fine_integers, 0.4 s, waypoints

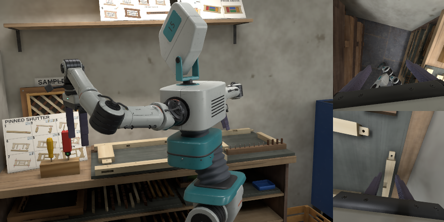R 155 -823 73, -20 -17 -97, 64 -77 0, 48. L 330 420 306, 0 0 -100, 88 -47 0, 128. Base. Camera -506 1307 620, 46 -87 -19, -89 -46 -4
15518,-82251,7252,28491,10294,-3728,4846,33008,41970,30584,26932,16110,25,12800,0,0,0

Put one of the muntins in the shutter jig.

15663,-82343,4005,28467,10335,-3730,4846,33018,41955,30584,26935,16110,23,12800,0,4,4
